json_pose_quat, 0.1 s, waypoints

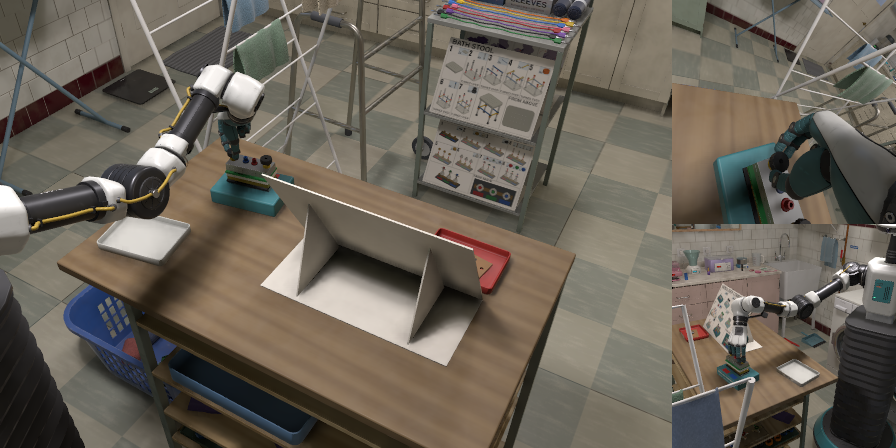R 638 -422 128, -1 0 -100, 88 48 -1, 22, tips 15 28 125, 24 65 125, 6 65 125, -10 40 66, -21 39 60. Base. Camera -612 -786 993, 76 7 -65, 9 -100 -1
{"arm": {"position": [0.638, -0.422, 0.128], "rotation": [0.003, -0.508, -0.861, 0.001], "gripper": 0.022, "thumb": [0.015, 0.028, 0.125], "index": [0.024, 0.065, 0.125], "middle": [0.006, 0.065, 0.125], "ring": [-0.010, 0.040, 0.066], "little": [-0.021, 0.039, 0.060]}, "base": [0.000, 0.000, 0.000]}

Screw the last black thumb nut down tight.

{"arm": {"rotation": [0.004, -0.607, -0.795, 0.001], "gripper": 0.004, "thumb": [0.017, 0.047, 0.119], "index": [0.023, 0.058, 0.123], "middle": [0.005, 0.057, 0.122], "ring": [-0.010, 0.040, 0.064], "little": [-0.021, 0.039, 0.057]}}
